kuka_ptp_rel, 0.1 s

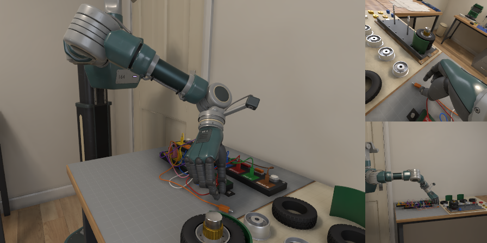R joints 94 34 -121 79 -119 82 -29, 650 -276 42, 30 -1 -95, -3 -100 0, 7, tips 15 31 124, 16 62 125, 7 44 74, -10 40 66, -22 39 60. Torso joints 642. Base. Camera 810 -708 293, -50 84 -21, 86 52 3

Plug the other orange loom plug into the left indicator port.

PTP_REL {A1 -0.56, A2 -0.53, A3 0.06, A4 -0.98, A5 0.03, A6 -0.21, A7 0.25}
GRIP(7.3)
